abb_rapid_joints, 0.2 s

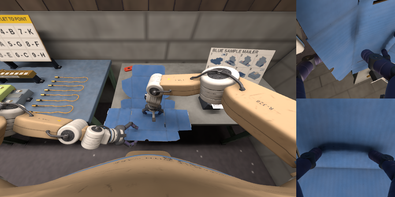R joints 77 -9 -107 67 -68 -16 77, 392 -27 818, 16 0 -99, 3 100 0, 72, tips 0 -45 146, 0 43 146. L joints 58 42 -115 126 -6 -40 -61, 251 71 840, 27 -60 -76, 94 -2 35, 54, tips 0 32 146, 0 -38 147. Torso joints 552. Base. Head 0 54. Camera 87 3 1412, 58 0 -81, 0 -100 0
T_ROB_R: MoveAbsJ [76.7,-8.6,-107.3,66.5,-68.3,-15.6,77.1], vmax, fine, tool0;
T_ROB_R: g_MoveTo 72.0;
T_ROB_R: Set_thumb [0.0,-45.2,145.9];
T_ROB_R: Set_index [0.0,43.4,145.7];
T_ROB_L: MoveAbsJ [57.5,41.7,-114.8,126.0,-6.0,-40.4,-61.0], vmax, fine, tool0;
T_ROB_L: g_MoveTo 53.6;
T_ROB_L: Set_thumb [0.0,32.2,145.9];
T_ROB_L: Set_index [0.0,-38.0,147.1];
Set_torso [552.1];
Set_base [0.0,0.0,0.0];
Set_head [-0.1,54.3];

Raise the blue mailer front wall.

T_ROB_R: MoveAbsJ [75.8,-8.8,-108.1,65.4,-67.4,-15.8,76.3], vmax, fine, tool0;
T_ROB_R: g_MoveTo 74.1;
T_ROB_R: Set_thumb [0.0,-44.9,145.9];
T_ROB_R: Set_index [0.0,45.5,147.7];
T_ROB_L: MoveAbsJ [70.8,38.6,-111.0,120.5,-27.6,-23.1,-33.9], vmax, fine, tool0;
T_ROB_L: g_MoveTo 40.7;
T_ROB_L: Set_index [0.0,-31.0,146.4];
